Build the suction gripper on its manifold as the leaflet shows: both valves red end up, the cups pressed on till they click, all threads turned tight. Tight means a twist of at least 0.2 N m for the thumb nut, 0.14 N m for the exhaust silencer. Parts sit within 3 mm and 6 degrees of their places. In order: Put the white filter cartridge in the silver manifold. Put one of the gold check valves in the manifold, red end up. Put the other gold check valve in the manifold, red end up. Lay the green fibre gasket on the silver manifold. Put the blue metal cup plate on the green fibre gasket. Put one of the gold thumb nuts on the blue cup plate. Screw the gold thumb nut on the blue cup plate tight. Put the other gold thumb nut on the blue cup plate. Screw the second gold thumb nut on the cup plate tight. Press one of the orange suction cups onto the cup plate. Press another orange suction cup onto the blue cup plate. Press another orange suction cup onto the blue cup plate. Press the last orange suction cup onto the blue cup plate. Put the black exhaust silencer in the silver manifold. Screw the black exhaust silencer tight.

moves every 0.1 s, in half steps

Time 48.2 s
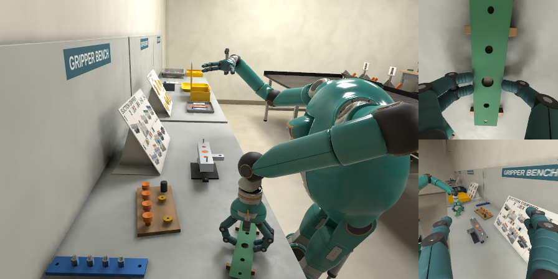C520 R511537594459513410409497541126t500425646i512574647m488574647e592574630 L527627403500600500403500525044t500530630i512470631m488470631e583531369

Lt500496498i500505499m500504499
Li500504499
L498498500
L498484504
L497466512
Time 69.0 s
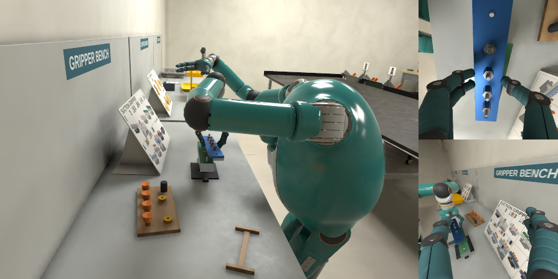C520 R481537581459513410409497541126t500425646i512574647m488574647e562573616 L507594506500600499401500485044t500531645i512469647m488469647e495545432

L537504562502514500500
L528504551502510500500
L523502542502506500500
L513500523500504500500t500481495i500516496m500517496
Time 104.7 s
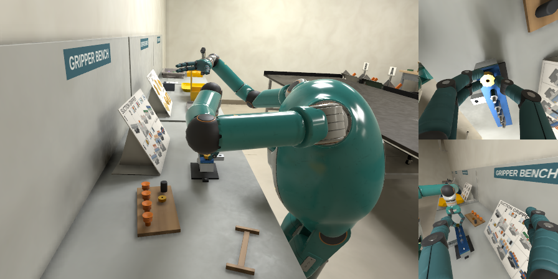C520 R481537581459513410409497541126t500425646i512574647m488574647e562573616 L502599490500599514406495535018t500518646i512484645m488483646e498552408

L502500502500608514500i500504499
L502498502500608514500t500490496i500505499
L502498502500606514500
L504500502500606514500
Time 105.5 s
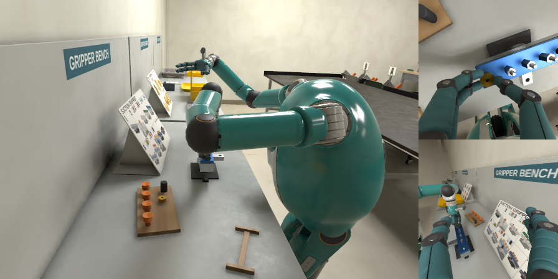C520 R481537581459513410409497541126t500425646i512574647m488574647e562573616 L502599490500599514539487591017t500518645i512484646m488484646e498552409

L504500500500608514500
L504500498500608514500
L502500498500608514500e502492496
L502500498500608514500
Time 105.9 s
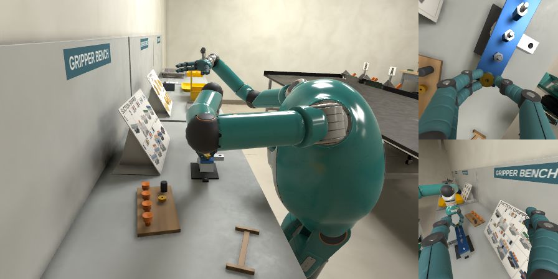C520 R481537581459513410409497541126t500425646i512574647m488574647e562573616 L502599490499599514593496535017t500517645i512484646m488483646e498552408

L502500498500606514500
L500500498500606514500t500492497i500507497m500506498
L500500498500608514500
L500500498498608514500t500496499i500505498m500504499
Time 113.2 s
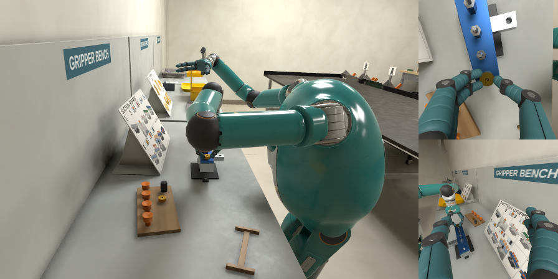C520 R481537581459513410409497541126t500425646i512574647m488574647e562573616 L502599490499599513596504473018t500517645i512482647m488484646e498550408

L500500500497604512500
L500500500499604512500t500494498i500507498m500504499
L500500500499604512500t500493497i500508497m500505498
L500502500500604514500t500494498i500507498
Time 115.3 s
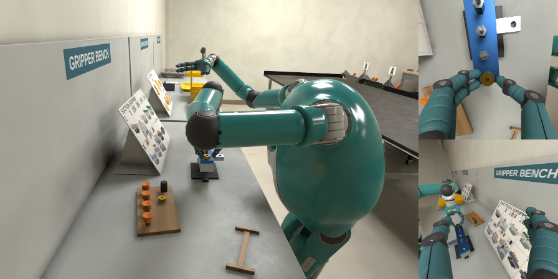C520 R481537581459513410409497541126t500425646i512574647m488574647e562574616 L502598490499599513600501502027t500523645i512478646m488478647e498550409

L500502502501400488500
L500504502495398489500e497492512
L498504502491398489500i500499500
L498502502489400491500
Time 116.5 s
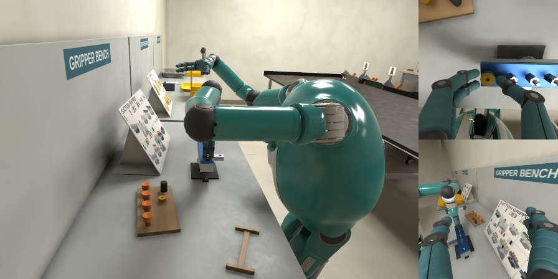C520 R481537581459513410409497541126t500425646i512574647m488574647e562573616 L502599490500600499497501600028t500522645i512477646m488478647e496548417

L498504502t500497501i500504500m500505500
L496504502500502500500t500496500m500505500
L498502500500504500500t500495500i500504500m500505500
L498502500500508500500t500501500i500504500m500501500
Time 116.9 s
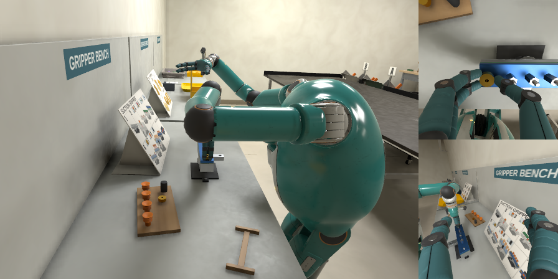C520 R481537581459513410409497541126t500425646i512574647m488574647e562573616 L502600491500600500499500600020t500518646i512481646m488481647e496548417

L498502500500524500500t500501500i500504500
L500502500500542500500i500501501
L500500500500554500500t500487496i500507498m500511497
L500500500498556500500t500477490i500514494m500517493
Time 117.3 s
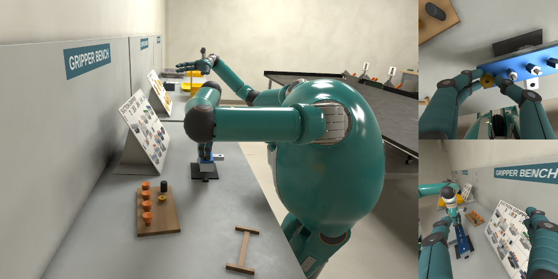C520 R481537581459513410409497541126t500425646i512574647m488574647e562573616 L502600491500600500530500595018t500518645i512483647m488483647e496548417

L500500500498554498500t500476489i500516493m500518493
L500500498500554498500t500477489m500518493
L500498498502554500500t500475488i500517493m500520492
L498498498500554500500t500473486i500520492m500521491
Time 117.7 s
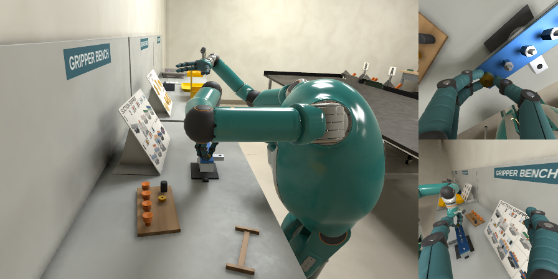C520 R481537581459513410409497541126t500425646i512574647m488574647e562573616 L502600491500600500565500576015t500516645i512484646m488485646e496549417

L498498500500554500500t500470484i500522490m500523490
L498498500500552500500m500522490
L498498500500534500500
hold
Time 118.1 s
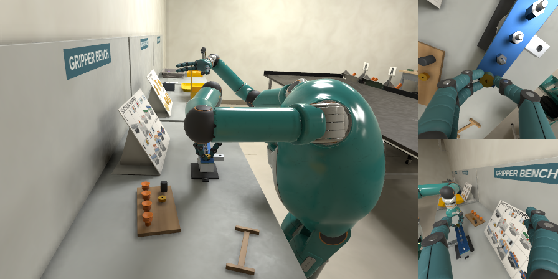C520 R481537581459513410409497541126t500425646i512574647m488574647e562573616 L502600491500600499585500553014t500516645i512484646m488485646e496549417

hold
L496498500500516500500
L496498500500532500500
L496498500500538500500
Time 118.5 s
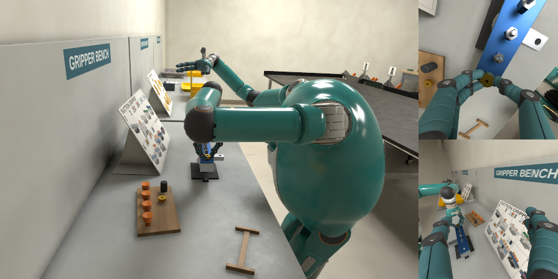C520 R481537581459513410409497541126t500425646i512574647m488574647e562573616 L502600490500600499592500540014t500516645i512485646m488485646e496549417

L496498500500536500500
L496498500502524500500
hold
L496498502500502500500
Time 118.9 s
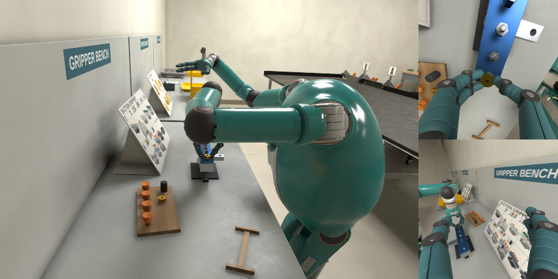C520 R481537581459513410409497541126t500425646i512574647m488574647e562573616 L502600490500600500596500527014t500516645i512484646m488485646e496549417

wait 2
Lt500477489i500517493m500516493
L496496502t500492497i500506498m500506498
L496494502t500501500i500499500m500499500
Lt500502500i500498500m500498500
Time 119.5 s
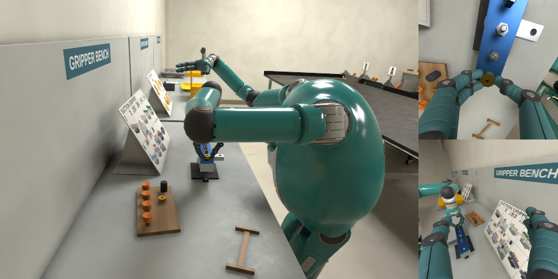C520 R481537581459513410409497541126t500425646i512574647m488574647e562573616 L502600490500600499596500527018t500519646i512483646m488484646e496549417

Lt500502500i500497500m500496500
Lt500502500i500496500m500497500
L500498500t500502499i500497500m500497499
hold
Lm500499500
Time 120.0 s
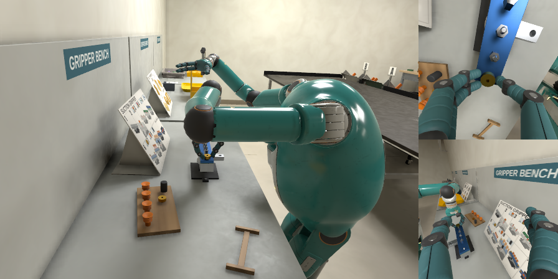C520 R481537581459513410409497541126t500425646i512574647m488574647e562573616 L502599491500600499596500527025t500522645i512480646m488480646e496549417

Lt500501500m500498500
L498490496i500499501m500498501
L491470491502496502500
L473472471505484506500i500499500
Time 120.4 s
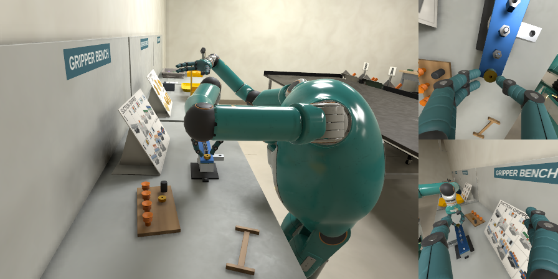C520 R481537581459513410409497541126t500425646i512574647m488574647e562573616 L500595489499600500596501529027t500522645i512478647m488478647e496547416

L449502443510466513500
L433528423512448517500
L428536420512436515500t500501501
L429536422509430509500e532508424
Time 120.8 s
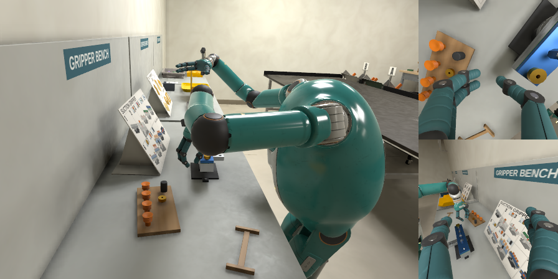C520 R481537581459513410409497541126t500425646i512574647m488574647e562574616 L486601473488599505576506565028t500523645i512478646m488478647e501548399

L429536424506428501500
L429532426503434492500
L433528429500444484500
L441524438498456482500
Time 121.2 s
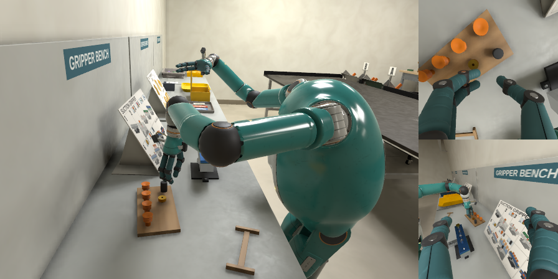C520 R481537581458513410409497542126t500425646i512574647m488574647e562574616 L471607457494600502539500592028t500523646i512478646m488478647e506550389

L454518451496470486500
L470510469497484490500
L488504487498494496500
L498500498
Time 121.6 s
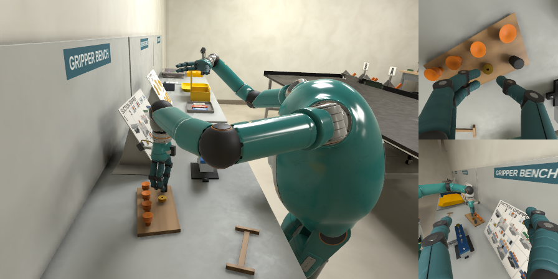C520 R481537581459513410409497541126t500425646i512574647m488574647e562573616 L466610452500600500528500596028t500523646i512478646m488478647e506551389

hold
hold
L498516502
L498534502
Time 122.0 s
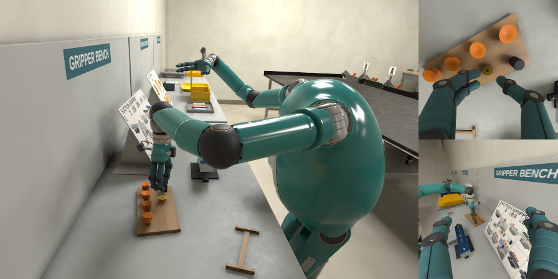C520 R481537581459513410409497541126t500425646i512574647m488574647e562573616 L466612452500600500528500596028t500523646i512478646m488478647e506552389

L500546500
L500544500
L500540500
L500530500
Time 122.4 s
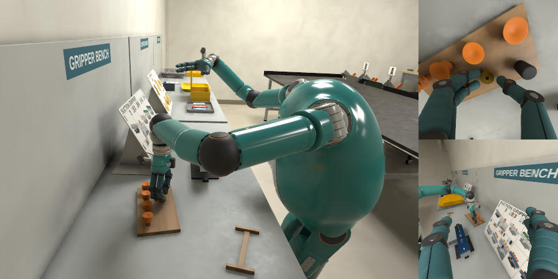C520 R481537581459513410409497541126t500425646i512574647m488574647e562574616 L466621452500600500528500596028t500523646i512478646m488478647e506556390

L500516500
L500504500
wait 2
Lt500494500i500504500m500505500
hold
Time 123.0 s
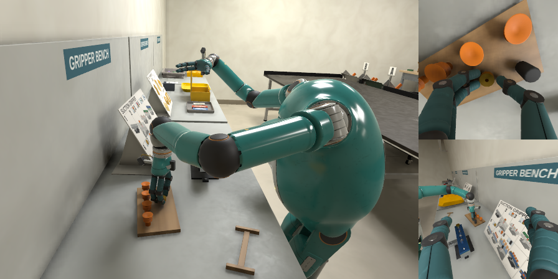C520 R481537581459513410409497541126t500425646i512574647m488574647e562573616 L466622452500600500528500596027t500522646i512479646m488479647e506557390

Lt500494500m500505500
Lt500494500i500504500m500505500
Lt500498499i500501500m500501499
Lt500495498i500503499m500504499
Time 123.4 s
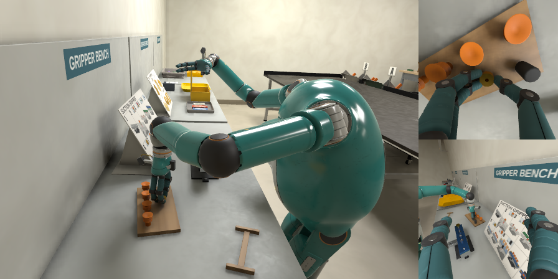C520 R481537581459513410409497541126t500425646i512574647m488574647e562573616 L466622452500600500528500596019t500518646i512481647m488482647e506557390

Lt500492496i500506498m500506497
Lt500490496i500507497m500507497
Lt500491497
Li500507498m500507498
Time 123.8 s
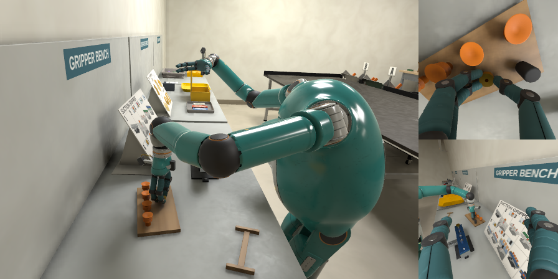C520 R481537581459513410409497541126t500425646i512574647m488574647e562574616 L466622452500600500528500596017t500517645i512482646m488483646e506557390

hold
hold
L500474504500498502500
L505448511501496506500
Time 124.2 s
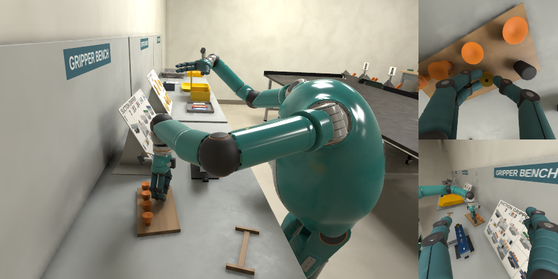C520 R481537581459513410409497541126t500425646i512574647m488574647e562574616 L466618453499600500527500596017t500517646i512482646m488483646e506557390

L517434540509486525500
L530436569517472542500
L538436584526464547500
L540442588536460546500
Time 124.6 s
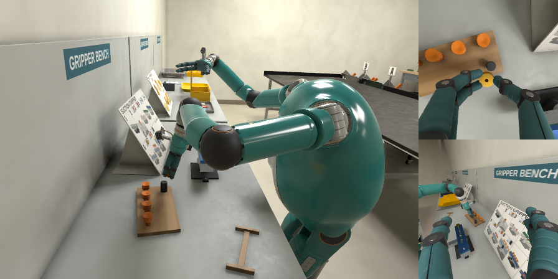C520 R481537581459513410409497541126t500425646i512574647m488574647e562573616 L472604468468594510508492599017t500517646i512482646m488483646e507552388

L539446590545458537500
L539450592551456526500
L539450594554454512500e476522551
L539450596554456498500
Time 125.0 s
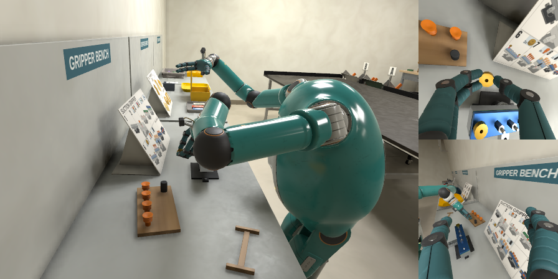C520 R481537581459513410409497541126t500425646i512574647m488574647e562574616 L480593488448580529480455587017t500517645i512482646m488483646e503556396

L537450598548456482500
L536454601541456469500
L536462605527456457500
L536474607514456448500
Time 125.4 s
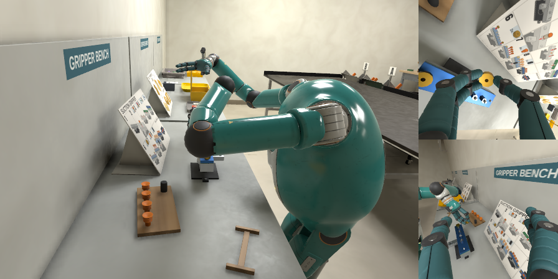C520 R481537581459513410409497541126t500425646i512574647m488574647e562573616 L488584510459584534441447561017t500517645i512482646m488483646e497559418

L534488605498458444500e490464642
L531502599484460446500e502442639
L528514589474464453500e517436633
L525522580469470459500e528444626
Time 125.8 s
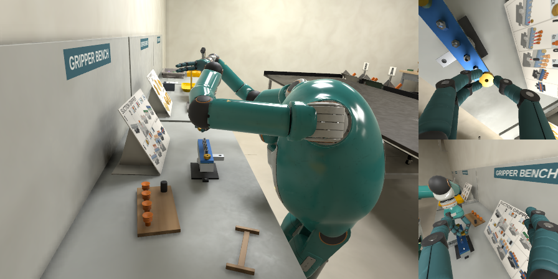C520 R481537581459513410409497541126t500425646i512574647m488574647e562573616 L495585530488598513412483544017t500517645i512482646m488483646e497549448

L519524564474478471500e534458605
L514522549482484482500e531480581
L507510525491492493500
hold
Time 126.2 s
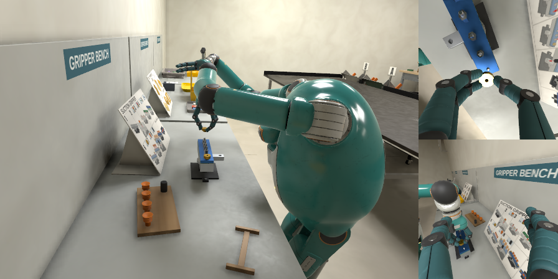C520 R481537581459513410409497541126t500425646i512574647m488574647e562573616 L499589539500600500407500537017t500517646i512482646m488483646e503544466

L498500498500500500500
hold
hold
L498508502498500500500
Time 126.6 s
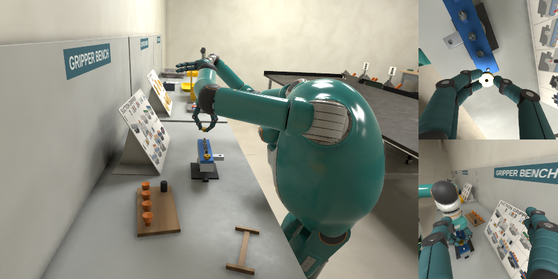C520 R481537581459513410409497541126t500425646i512574647m488574647e562573616 L498589539500600500407500537017t500517646i512482646m488483646e503544466

L496516500494500501500
L496520500494500501500
L498520500496500500500
L498520500
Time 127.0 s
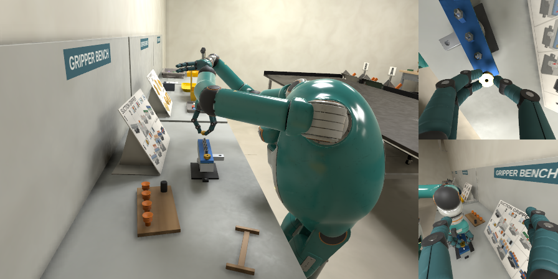C520 R481537581459513410409497541126t500425646i512574647m488574647e562573616 L498594539500600496407501537017t500517646i512482646m488483646e504545468

L500522500
L500520500
L502516500
L500512500
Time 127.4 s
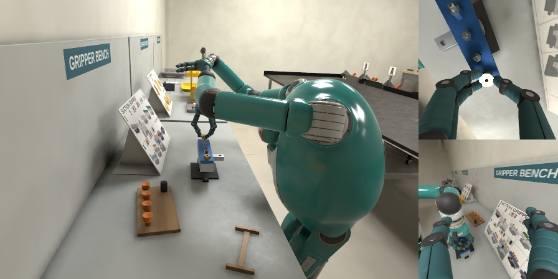C520 R481537581459513410409497541126t500425646i512574647m488574647e562573616 L498598539500600496407501537017t500517646i512482646m488483646e504547468

L500508500
L500504500
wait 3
L500502500
hold
L500502500
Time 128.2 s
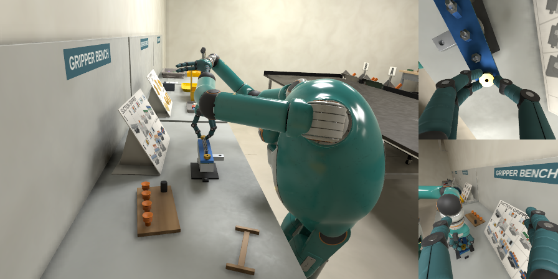C520 R481537581459513410409497541126t500425646i512574647m488574647e562573616 L498599539500600496407501537017t500517646i512482646m488483646e504548467

hold
hold
L500500502500522498500
L500500502500546498500
L500500502500572498500
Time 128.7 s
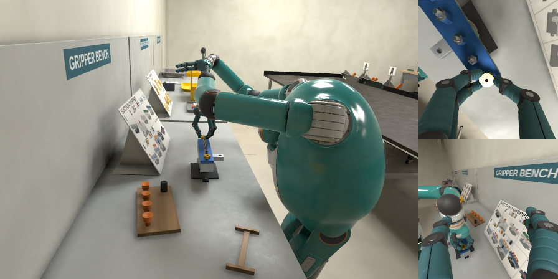C520 R481537581459513410409497541126t500425646i512574647m488574647e562573616 L498599539500600496418502557017t500517646i512482646m488483646e504548468

L500498502500592496500
L500500502497602494500
L500500502497604494500
L502500502499604494500
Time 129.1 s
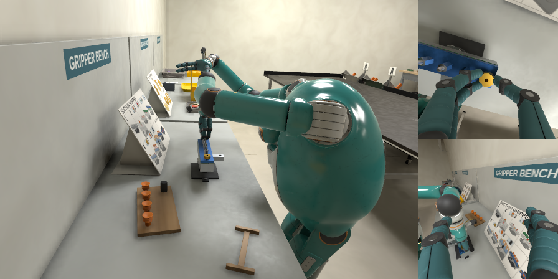C520 R481537581459513410409497541126t500425646i512574647m488574647e562573616 L498599540500600496479504598017t500516646i512482646m488483647e504547468

L502500502499604494500t500495498i500505498m500505498
L500500502500604496500
L500500502498602496500
L502500500497602494500t500494498m500507498
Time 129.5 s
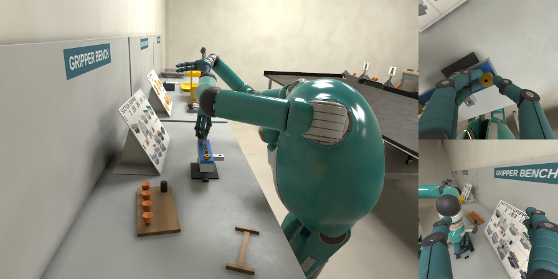C520 R481537581459513410409497541126t500425646i512574647m488574647e562573616 L499599540500600496553504585017t500516645i512482646m488482647e504546468

L500500500497604494500t500493497i500507498m500508498e498504500
L500500500499604494500t500492497m500509498
L500500500499604494500t500491497
L500498500499604494500i500507498m500509497
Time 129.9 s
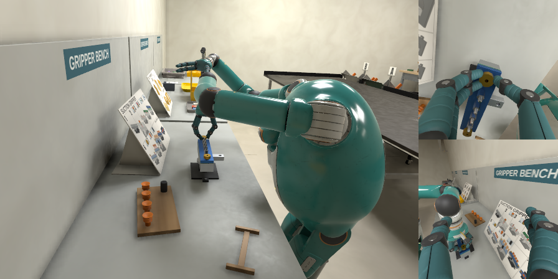C520 R481537581459513410409497541126t500425646i512574647m488574647e562574616 L499599539500600496597501523017t500517645i512483646m488483647e503546467

L500500500497604494500
L500500500497604494500i500506498m500507497
L500500500499602494500t500492497i500505499m500506498
L500500500499602494500i500504499
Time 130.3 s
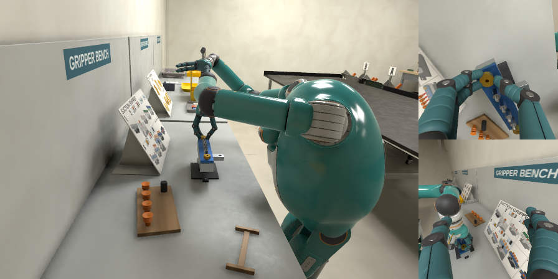C520 R481537581459513410409497541126t500425646i512574647m488574647e562574616 L499599539500600496586498450017t500517646i512484646m488483647e503546467

L500500500499604494500t500492497m500505498
L500500500499604494500
L500500500499596494500i500503499
L500500500498562498500
